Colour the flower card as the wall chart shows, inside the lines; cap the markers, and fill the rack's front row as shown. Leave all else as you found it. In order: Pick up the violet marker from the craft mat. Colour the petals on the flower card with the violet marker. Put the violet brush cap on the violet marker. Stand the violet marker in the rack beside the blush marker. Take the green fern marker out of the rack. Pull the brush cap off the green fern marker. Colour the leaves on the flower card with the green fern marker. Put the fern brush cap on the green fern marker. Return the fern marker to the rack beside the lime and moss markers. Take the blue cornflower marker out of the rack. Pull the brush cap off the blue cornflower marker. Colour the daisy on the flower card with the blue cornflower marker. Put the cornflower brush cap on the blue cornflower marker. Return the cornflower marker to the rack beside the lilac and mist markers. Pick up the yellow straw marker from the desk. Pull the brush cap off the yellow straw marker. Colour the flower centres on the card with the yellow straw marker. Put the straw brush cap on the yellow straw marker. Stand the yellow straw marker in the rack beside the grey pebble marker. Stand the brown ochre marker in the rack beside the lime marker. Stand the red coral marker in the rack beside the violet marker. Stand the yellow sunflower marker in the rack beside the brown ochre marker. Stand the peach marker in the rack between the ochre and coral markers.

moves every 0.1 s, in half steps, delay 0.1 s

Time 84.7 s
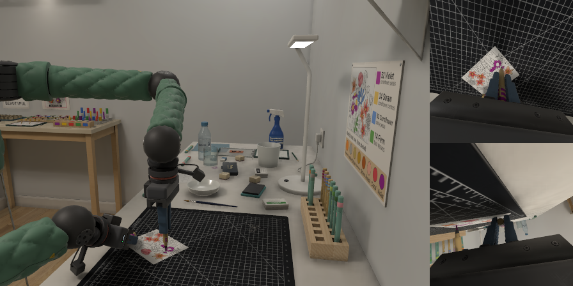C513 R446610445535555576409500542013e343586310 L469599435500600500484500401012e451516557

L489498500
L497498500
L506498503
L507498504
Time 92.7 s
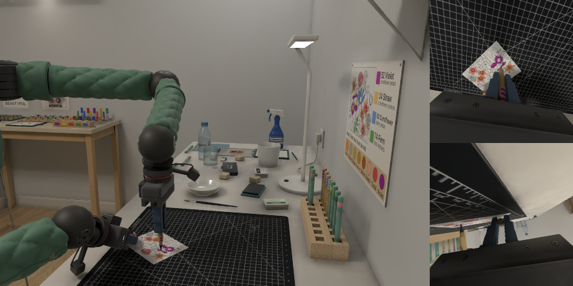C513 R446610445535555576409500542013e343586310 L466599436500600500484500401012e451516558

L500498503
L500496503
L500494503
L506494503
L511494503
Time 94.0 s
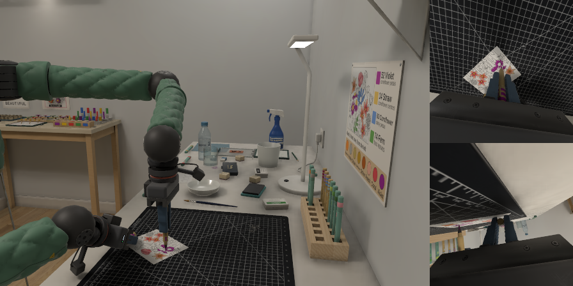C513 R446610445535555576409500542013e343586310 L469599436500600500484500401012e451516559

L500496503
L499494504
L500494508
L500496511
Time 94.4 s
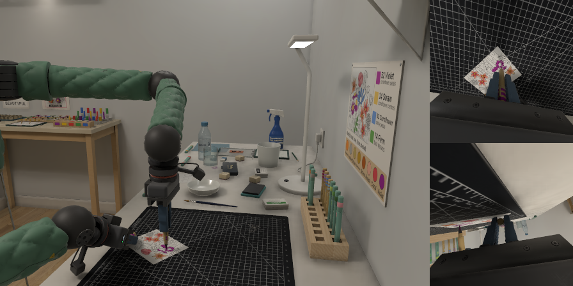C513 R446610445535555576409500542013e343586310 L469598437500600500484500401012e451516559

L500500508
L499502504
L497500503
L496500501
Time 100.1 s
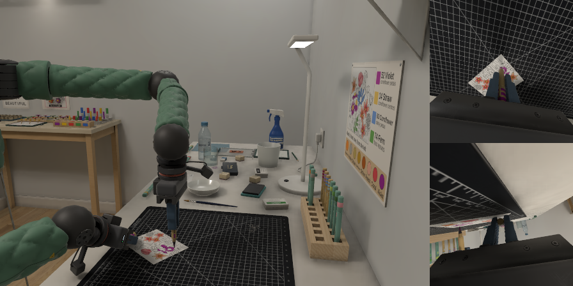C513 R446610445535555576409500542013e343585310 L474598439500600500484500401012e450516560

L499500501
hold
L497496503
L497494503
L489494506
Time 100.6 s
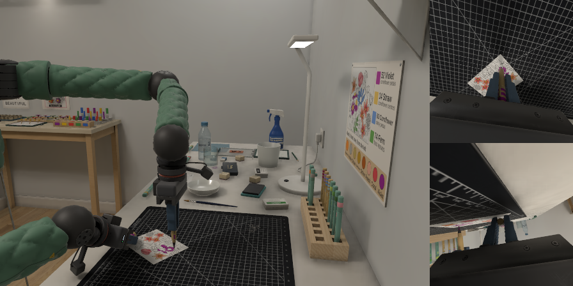C513 R446610445535555576409500542013e343585310 L474598439500600500484500401012e450516560

L479494510e500498503
L476496513
L478496512
L482496510
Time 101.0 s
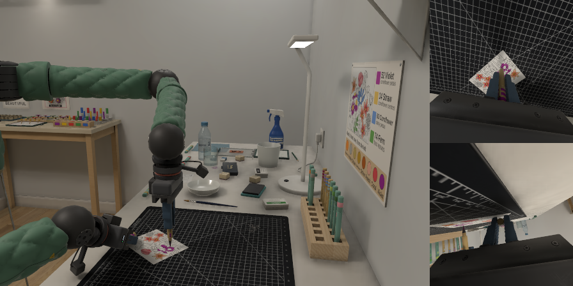C513 R446610445535555576409500542013e343586310 L471598440500600500484500401012e450515562

L487500507
L494502506
hold
L499500504
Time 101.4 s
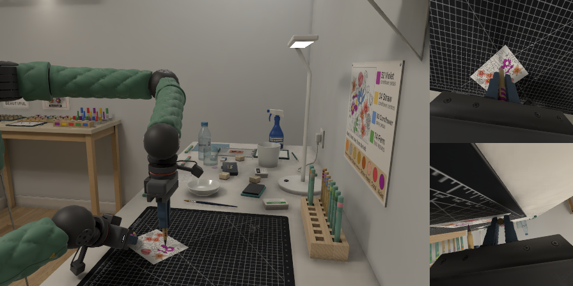C513 R446610445535555576409500542013e343586310 L468599442500600500484500401012e450515564

hold
L499496501
L499494501
L496494504
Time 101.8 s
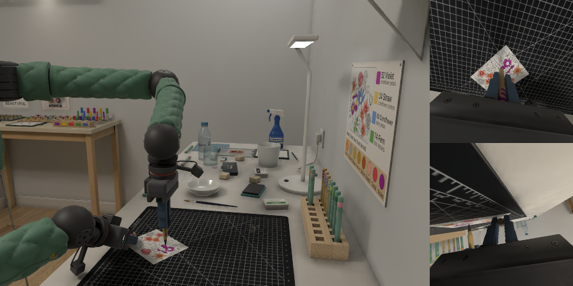C513 R446610445535555576409500542013e343586310 L468598442500600500484500401012e450515564

L493496507
L494500509
L497502506
hold
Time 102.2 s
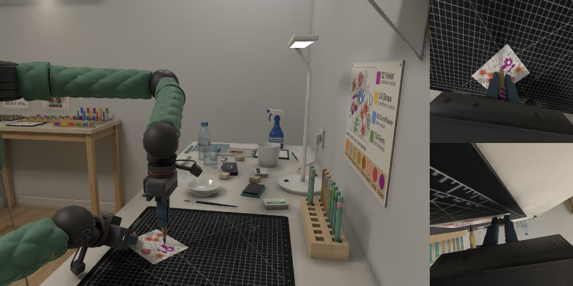C513 R446610445535555576409500542013e343586310 L467598443500600500484500401012e449516565

hold
L499496501
L497494500
L493494502
L489494500
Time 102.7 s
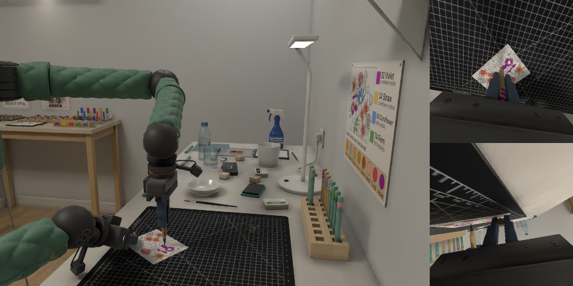C513 R446610445535555576409500542013e343586310 L467598443500600500484500401012e449515565

L490496502
L493500502
hold
L497502503
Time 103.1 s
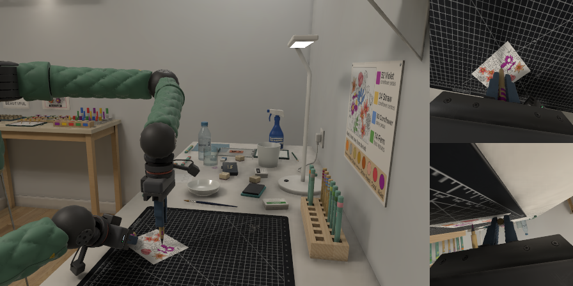C513 R446610445535555576409500542013e343586310 L466598442500600500484500401012e449516565

hold
hold
L499496501
L499494501
hold
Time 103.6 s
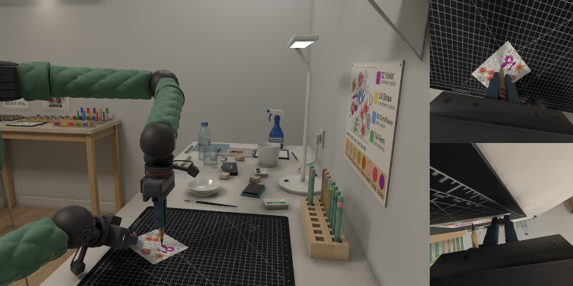C513 R446610445535555576409500542013e343586310 L466598443500600500484500401012e449516565

hold
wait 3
L497490503
L494484503
L494476503
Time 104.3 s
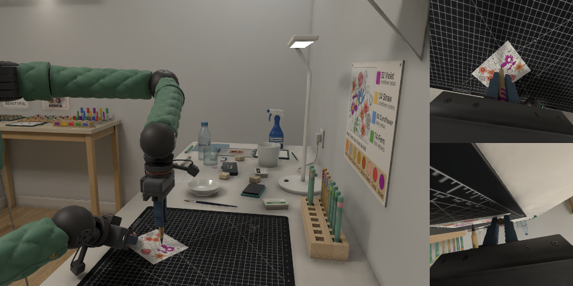C513 R446610445535555576409500542013e343586310 L465598443500600500484500401012e449515565

L493474504
L494482503
hold
hold
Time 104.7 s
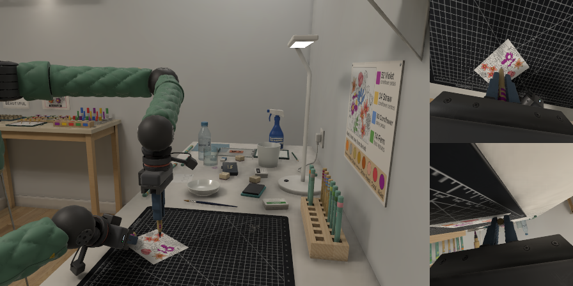C513 R446610445535555576409500542013e343586310 L464593443500600500484500401012e449513566

hold
hold
R497500503 L499490501497500500500e500498500
R497496500 L499482501494500500500
R497484494 L499472504484500502500
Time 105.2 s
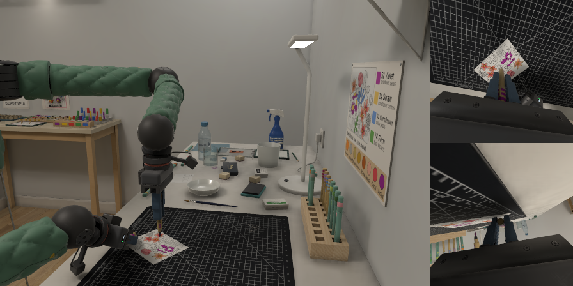C513 R446610445535556576409500542013e343585310 L465592443500600498484498401012e449512567

R497470489500498500500 L497468506473500505500
R504452479503494500500 L499458507459500508500
R512442470504490499500 L499458507449500509500
R523432461507486498500 L499458507441500510500e456554597
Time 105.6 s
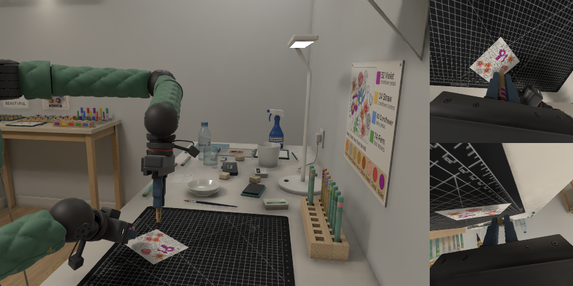C513 R447603441532555577408500539013e343582308 L464585444496597476484475404012e445516578

R535422456508484497500 L499454507438500510500
R540420455511482497500 L499452507437500511500
R542420457513480496500 L499450507437502511500
R539426460511482497500 L499452510437500511500
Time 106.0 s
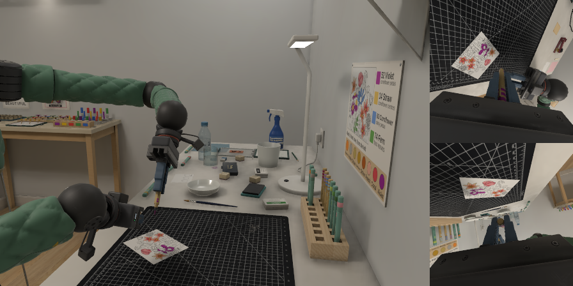C513 R454587432523549584404499527013e345575304 L464576445489576436488435425012e435527598

R531436466508486497500 L500452508439500511500e447588549
R521454476506490497500 L500460503448500508500e459582525
R512470484506492497500 L499470496458500506500e469578509
R507484493 L495484485472500503500
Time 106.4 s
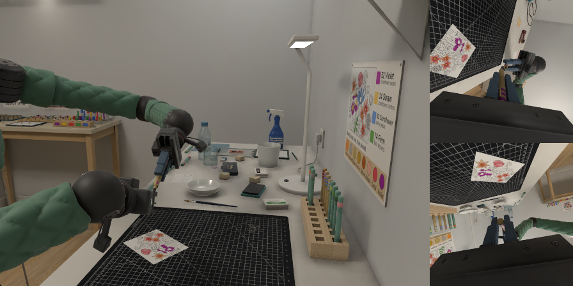C513 R461575425515542589401500517013e350574305 L464566446485541410493409459012e422547611

L495494479483500503500
L494500480
L494502486
L496500493
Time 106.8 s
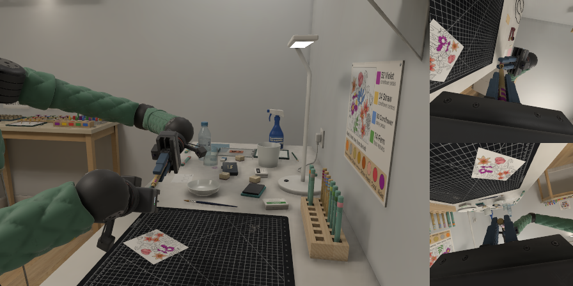C513 R461575424515542590401500516013e350574306 L464566442484534407494406466012e422552609

L496498499
hold
hold
hold
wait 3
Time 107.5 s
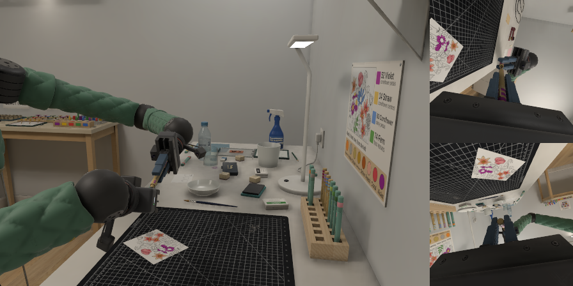C513 R461575424515542589401500516013e350574306 L464566442484534407494406466012e422552608

hold
L497498497
L497498494
L496500490
L495502485
L494504480
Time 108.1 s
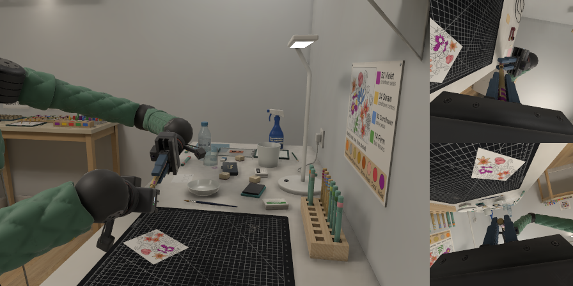C513 R461575424515542589401500516013e350574306 L464567440484534407494406466012e423553607

L494506477e514506477
L494506477
R497496503 L495504479
R497496506 L495504482
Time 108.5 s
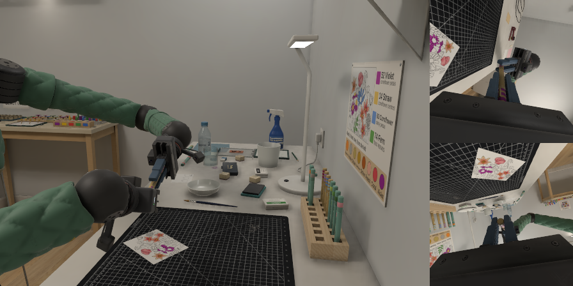C513 R461575424515542589401500516013e350574306 L463569435484534407494406466012e425553603

R499494510 L496502487
R499492516 L494504486
R499492521 L494504483
R500492523 L494506480
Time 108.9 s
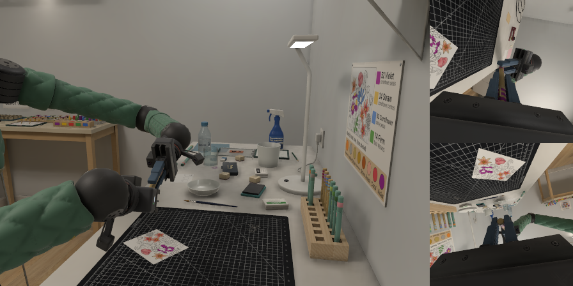C513 R461575424515543589401500517013e350573305 L463569434484534407494406466012e425554602

R499490524 L493506479
hold
hold
R498492526
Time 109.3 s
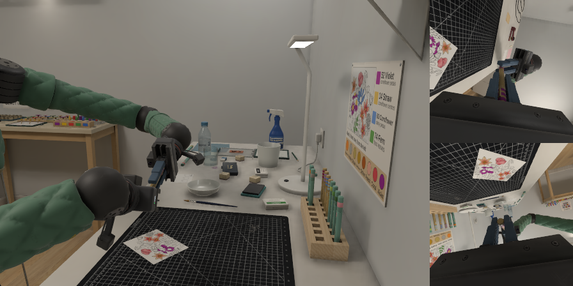C513 R462575424515544589401500517013e350573305 L463569434484534407494406466012e425554602

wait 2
R498492523 L491506480
R496494518 L493504485
R496496513 L493502490
R496498507 L496500496
R497500503 L497498500
R497500500 L497498503
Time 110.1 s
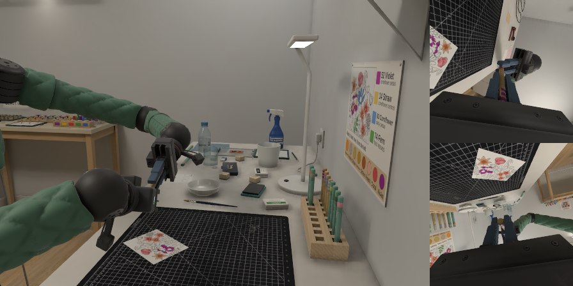C513 R461575424515542589401500517013e350574306 L462569434484535408494406466012e425554602

hold
hold
hold
L500496503500500500516
hold
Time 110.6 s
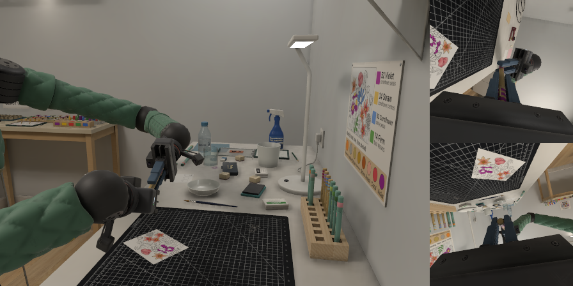C513 R461575424515542590401500517013e350574306 L462569434484535408494406466012e425554602

hold
R497496500
hold
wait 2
R499500496 L497494509e500500500
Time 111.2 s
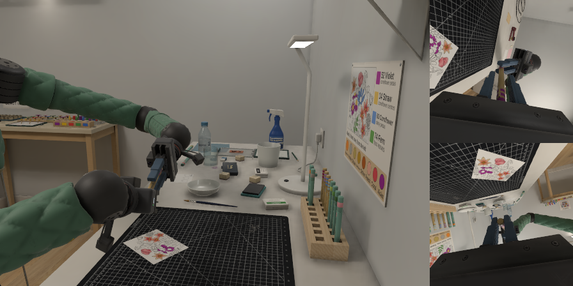C513 R461575424515542589401500516013e350574305 L463569434484535408494406466028e425554603

R496502490 L499490518e496500507
R494504483 L503484531e490498516
R495506476 L506482542e485500521
R502506474497500494500 L505480547e482500524
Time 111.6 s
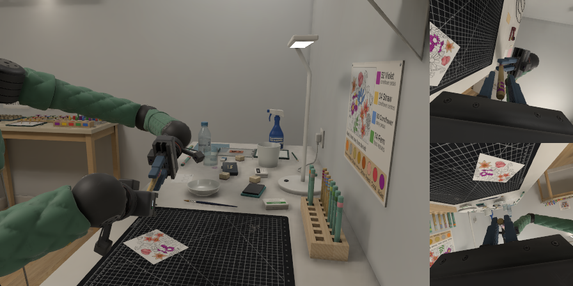C513 R461576421515542589401500516013e347574304 L463567439484535408494406466028e423552607

R512508476491500489500 L504482545e482500524
R529504487484498479500 L503484534e488502516
R547498498480498469500 L503488523e493504507
R565494510472496459500 L502494513e497504503
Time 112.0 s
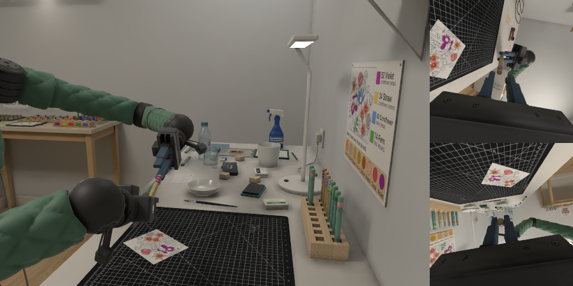C513 R464578417518546587402510515013e348573304 L464564447484535408494406466028e420551612

R575490517467496454500
R580488521461494454500
R580488521460492455500
R580488521458490457500e577472535
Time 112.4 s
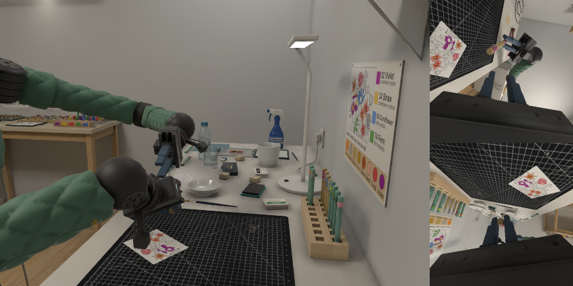C513 R480577420532557576410543505013e360569309 L465564448484535408495406466028e419551613

R581488520457490458500e576468537
R578486520455488460500
R580486518453486463500
R578486517451486467500
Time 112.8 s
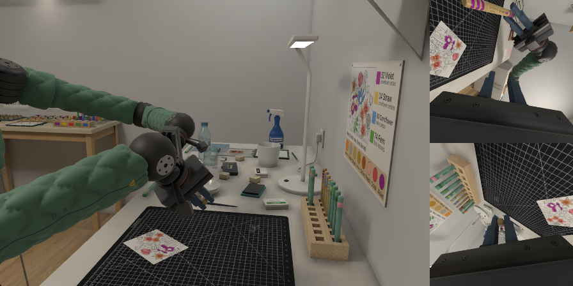C513 R500575425547568557431568476013e379561318 L465564448484535408494406466028e419550613

R580484518450486468500
R577486518450486471500e573456554
R578486517447484474500e575450558
R578484517446484475500e573448562
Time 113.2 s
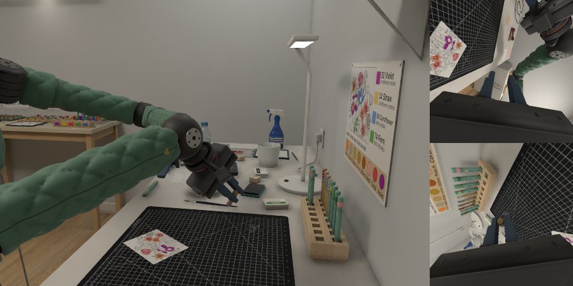C513 R515573428556573539448568448013e390554326 L465564448484535408495406466028e419550613

R578484517444482480500
R577484516445482483500
R577484516445484485500
R574484516445484488500e567446587
